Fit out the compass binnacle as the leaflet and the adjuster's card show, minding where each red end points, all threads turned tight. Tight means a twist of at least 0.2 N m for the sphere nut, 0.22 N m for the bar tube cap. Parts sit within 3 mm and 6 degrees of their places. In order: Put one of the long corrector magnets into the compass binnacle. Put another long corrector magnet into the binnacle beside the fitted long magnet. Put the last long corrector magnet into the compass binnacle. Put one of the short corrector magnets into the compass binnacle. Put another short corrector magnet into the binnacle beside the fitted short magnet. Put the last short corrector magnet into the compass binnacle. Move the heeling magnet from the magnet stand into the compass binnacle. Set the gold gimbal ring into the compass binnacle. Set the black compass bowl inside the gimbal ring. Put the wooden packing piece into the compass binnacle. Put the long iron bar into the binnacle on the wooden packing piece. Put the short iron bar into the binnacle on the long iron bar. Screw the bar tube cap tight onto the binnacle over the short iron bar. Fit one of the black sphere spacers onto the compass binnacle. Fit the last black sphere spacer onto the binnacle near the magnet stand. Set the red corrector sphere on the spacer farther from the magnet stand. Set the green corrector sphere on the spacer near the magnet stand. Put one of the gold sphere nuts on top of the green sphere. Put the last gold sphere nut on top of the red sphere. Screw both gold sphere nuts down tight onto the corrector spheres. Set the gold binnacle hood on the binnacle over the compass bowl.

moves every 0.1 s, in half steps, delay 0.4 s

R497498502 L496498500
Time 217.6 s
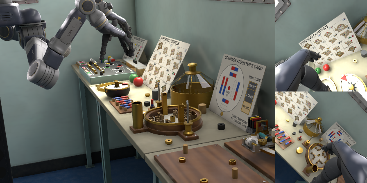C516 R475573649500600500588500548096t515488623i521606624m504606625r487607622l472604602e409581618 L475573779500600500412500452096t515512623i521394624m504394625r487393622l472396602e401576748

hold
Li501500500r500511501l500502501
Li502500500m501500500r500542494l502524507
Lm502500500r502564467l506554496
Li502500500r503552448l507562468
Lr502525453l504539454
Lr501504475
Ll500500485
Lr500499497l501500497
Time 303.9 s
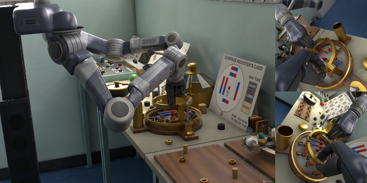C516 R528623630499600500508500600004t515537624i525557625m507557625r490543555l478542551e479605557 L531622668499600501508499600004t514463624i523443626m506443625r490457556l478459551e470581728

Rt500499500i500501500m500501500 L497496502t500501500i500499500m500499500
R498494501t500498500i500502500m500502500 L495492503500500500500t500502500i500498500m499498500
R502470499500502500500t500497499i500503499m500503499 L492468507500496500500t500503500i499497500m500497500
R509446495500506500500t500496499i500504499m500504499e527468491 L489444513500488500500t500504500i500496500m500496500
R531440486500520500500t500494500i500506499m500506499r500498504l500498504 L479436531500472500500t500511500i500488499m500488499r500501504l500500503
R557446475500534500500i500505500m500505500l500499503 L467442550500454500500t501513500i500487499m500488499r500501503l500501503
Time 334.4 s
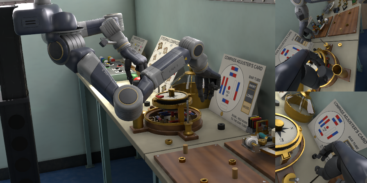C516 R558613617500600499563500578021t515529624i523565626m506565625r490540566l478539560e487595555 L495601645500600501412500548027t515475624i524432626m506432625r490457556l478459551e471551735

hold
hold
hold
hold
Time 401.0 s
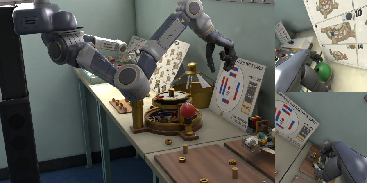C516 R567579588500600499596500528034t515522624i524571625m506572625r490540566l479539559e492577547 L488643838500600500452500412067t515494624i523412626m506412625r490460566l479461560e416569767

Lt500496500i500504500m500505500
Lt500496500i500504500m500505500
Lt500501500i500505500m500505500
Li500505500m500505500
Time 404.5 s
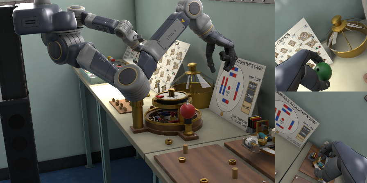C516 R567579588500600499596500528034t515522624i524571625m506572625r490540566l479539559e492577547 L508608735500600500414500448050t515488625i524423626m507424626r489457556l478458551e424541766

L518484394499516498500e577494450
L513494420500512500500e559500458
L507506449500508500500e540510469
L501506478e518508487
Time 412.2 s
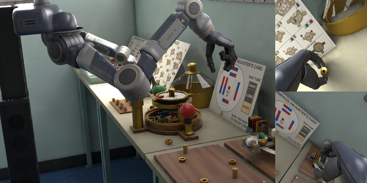C516 R567579588500600499596500528034t515522624i524571625m506572625r490540566l479539559e492578547 L506643760500600500404500472027t515474624i524432625m507431625r490460565l478461559e410561769

Li500504500m500505500
Lt500494500m500505500
Lt500495500i500504500m500505500
Lt500500499i500504500m500505500
Lm500500499
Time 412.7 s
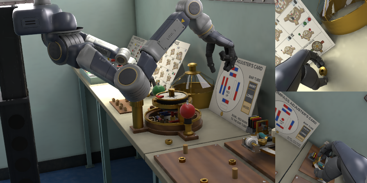C516 R567579588500600499596500528034t515522624i524571625m506572625r490540566l479539559e492578547 L506646760500600500404500472032t515477625i523430625m507430625r490460566l478461560e410563769

Lt500494499i500501500m500502499
Lt501486497i500502499m500504498r500500498l501500498
Lt502481496i499504499m499507498r500500497
L498494497t501487497m499506498l501500497
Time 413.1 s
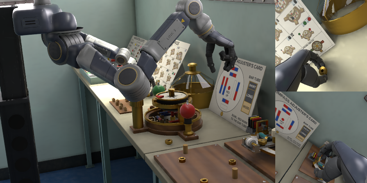C516 R567579588500600499596500528034t515522624i524571625m506572625r490540566l479539559e492578547 L506646760500600500404500472022t515472625i523434625m507435626r490460566l478461560e410563769

L499472491m499507498r500500497
L502444480i499506498r500500497l501500497e504464502
L505428450t501489497e513458502
L510426422t501488496i499506498r500500497l500500498e522466501
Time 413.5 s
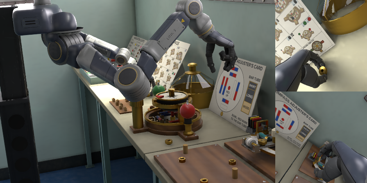C516 R567579588500600499596500528034t515522624i524571625m506572625r490540566l479539559e492578547 L506646760500600500404500472020t515470624i524434625m507435625r490460564l479461558e410563769

L514432406t501486496i499507498m500508497l500500498e534476498
L514436399t501484495i499508498m500509496r500499497l500500498e551474496
L515444396l500499498e559480493
L516448393r500499498l500499498e572480485
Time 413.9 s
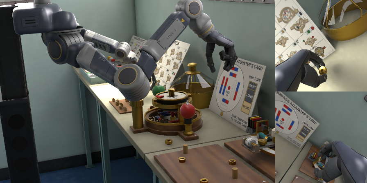C516 R567579588500600499596500528034t515522624i524571625m506572625r490540566l479539559e492577547 L507636755500600500404500472020t515469624i523434625m506435626r490460561l479461555e411556769

L515452391e579482481
L516450393e586480472
L516452393r499499499l500499499e589482466
L513456392e592482455
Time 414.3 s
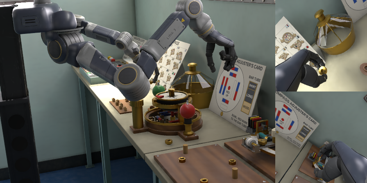C516 R567579588500600499596500528034t515522624i524571625m506572625r490540566l479539559e492577547 L510622733500600500404500472020t515470624i523434625m506435625r490460558l479460553e420551768

L513460397e585482452
L512470407r500498499e580490446
L509488429e560494455
L505506457
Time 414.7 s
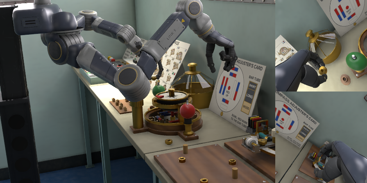C516 R567579588500600499596500528034t515522624i524571625m506572625r490540566l479539559e492578547 L514613712500600500404500472020t515470624i523434625m506436625r490459557l478459552e439547762

L500508481
hold
hold
hold
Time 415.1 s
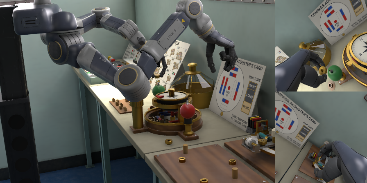C516 R567579587500600499596500528034t515522624i524571625m506572625r490540566l479539559e492577547 L517605689500600500404500472020t515470624i523434625m506436625r490457556l478459551e456544751

hold
hold
L497500502
hold
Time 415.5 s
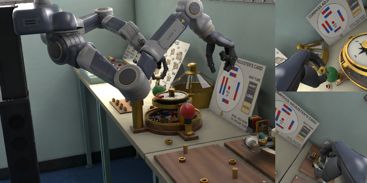C516 R567579587500600499596500528034t515522624i524571625m506572625r490540566l479539559e492578547 L518606686500600500404500472020t515470624i523434625m506436625r490457556l478459551e458544749

L497500502
Lt500484495
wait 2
L498502501499500498500
L499508503500500496500
L498512504
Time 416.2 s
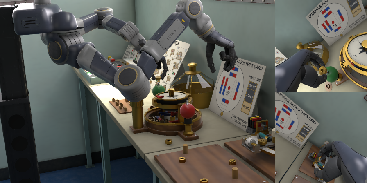C516 R567579587500600499596500528034t515522624i524571625m506572625r490540566l479539559e492578547 L517607686500600500404500472020t515470624i523434625m506436625r490457556l478459551e458545750

L497514502
L497516499
L497516499
L498510501
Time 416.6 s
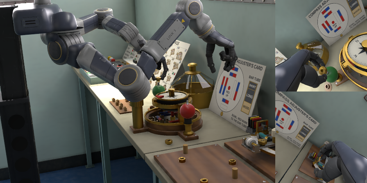C516 R567579587500600500596500528034t515522624i524571625m506572625r490540566l479539559e492578547 L518607686501600500404501472019t514469624i523434625m506435625r490457556l478459551e457545750

hold
hold
Lt500488496i499506498m500506498
L498498501t500496499i500502499m500502499
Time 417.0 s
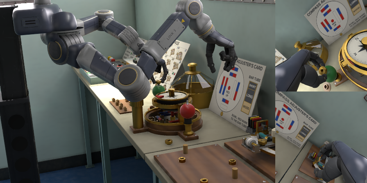C516 R567579587500600499596500528034t515522624i524571625m506572625r490540566l479539559e492578547 L518611686502600500404502472020t514469624i523434625m506435625r490457556l478459551e458548750

Lt500501500i500499500m500499500
L497492499t500502500i500498500m500498500
L494470494t500503500i500497500m500497500
L488448484500502500500t500504500i500496500m500496500e504468491
L474448455500504500500t501505500r500502504l500501504e517464478
L462458425500506500500r500501504l500501503e537474457
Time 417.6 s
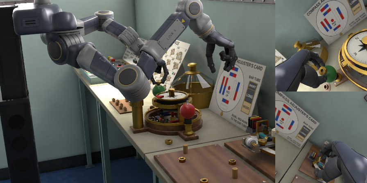C516 R567579587500600499596500528034t515522624i524571625m506572625r490540566l479539559e492578547 L518612687502600500404502472022t514471624i523433625m506434625r490457556l478459551e458548750

L459478403500508500500r500502507l501502506e554490438
L462498392500508500500m501499500r500500504l500500503e563500421
L466514388501508502500r500500504l500500503e565510410
L473522388499508503500r500500502l500500502e559516403
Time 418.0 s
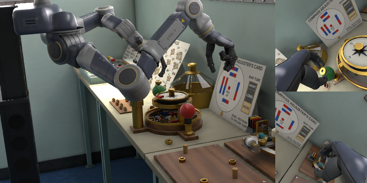C516 R567579588500600499596500528034t515522624i524571625m506572625r490540566l479539559e492577547 L514602679502600500404502474031t514476624i523429625m506430625r490458558l478459553e459542748

L483530389498508501500r500500502e549520399
L489536391500510500500e540524395
L499538392500510500500r500501501l501500501e530530398
L510542394499510498500r500501501e521534402
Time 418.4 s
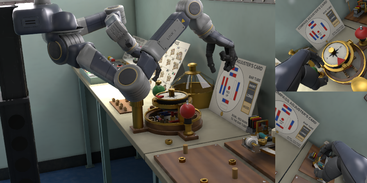C516 R567579587500600499596500528034t515522624i524571625m506572625r490540566l479539559e492577547 L506602655501600500402501480033t515477624i523429625m507429625r490459563l478460557e472542731

L521548397497510499500e512536407
L530552401498510501500r500500501l500501501e504536409
L539556409500510500500e498538415
L545560415499508498500e491542422
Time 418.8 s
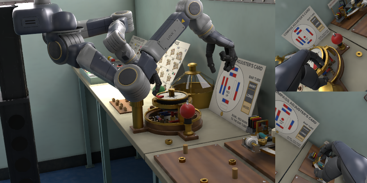C516 R567579587500600499596500528034t515522624i524571625m506572625r490540566l479539559e492577547 L505609633500600500401501486033t515477624i523429625m507429625r490459565l478460558e482547707

L544566430497506499500e487546431
L538572447497506499500e484544442
L525564471
L512548488499502498500
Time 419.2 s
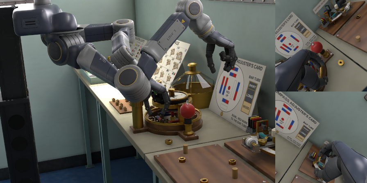C516 R567579587500600499596500528034t515522624i524571625m506572625r490540566l479539559e492578547 L512621611500600501400500493033t515477624i523429625m507429625r490460566l479461560e483555687

L503526498
hold
hold
hold
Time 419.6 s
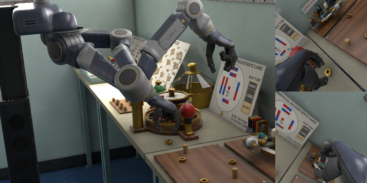C516 R567579587500600500596500528034t515522624i524571625m506572625r490540566l479539559e492577547 L520638598499600500400500497033t515477624i523429625m507429625r490460566l478461560e480564673

hold
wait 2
L499496503
hold
hold
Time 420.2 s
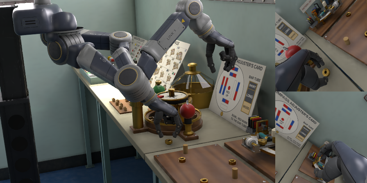C516 R567579587500600500596500528034t515522624i524571625m506572625r490540566l479539559e492577547 L521640598500600500400500498033t515477624i523429625m507429625r490460566l478461560e479566672

hold
L497510502
L495522503
L497528502
L498528501
L498516501
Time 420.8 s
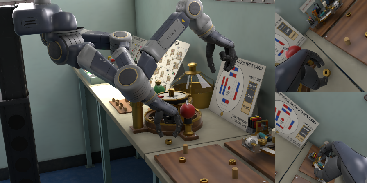C516 R567579587500600500596500528034t515522624i524571625m506572625r490540566l479539559e492577547 L521640598500600500400500498033t515477624i523429625m507429625r490460566l478461560e479566672

hold
hold
L497500502t500496500i500503500m500504500
Lt500495500i500504500m500505500
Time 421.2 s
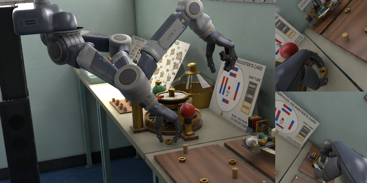C516 R567579587500600500596500528034t515522624i524571625m506572625r490540566l479539559e492577547 L521645598500600500400500498033t515477624i523429625m507429625r490460566l478461560e478569672

Lm500505500
Lt500496500i500504500m500505500
Lt500496500i500504500m500505500
Lt500501500i500504500m500501500
Li500504500
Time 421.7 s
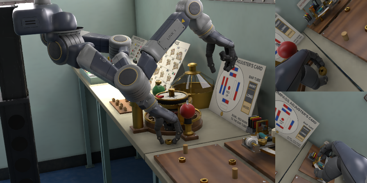C516 R567579587500600500596500528034t515522624i524571625m506572625r490540566l479539559e492577547 L521646598500600500400500498028t515474624i523431625m507432625r490460566l478461560e478570672

Lt500495499i500501500m500503499
Lt501486497i500503499m499507498r500500497l501499498
L497494502t501485496
L497464502i499504498m499507497r500500497l501499497e505478501
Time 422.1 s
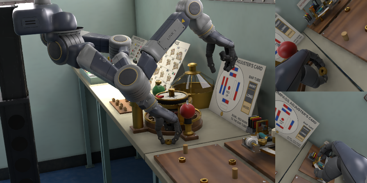C516 R567579587500600500596500528034t515522624i524571625m506572625r490540566l479539559e492577547 L521646598500600500400500498022t515473625i524435625m507435626r490460566l478461560e478570672

L499428503i499506498m500508497r500500497l501500497e511458510
L505396504r500500497e512446516
L511376510t501486497m500509497r500500497l500500498e511440519
L523372519t501484496i499507499r500500497l500500498e510438524
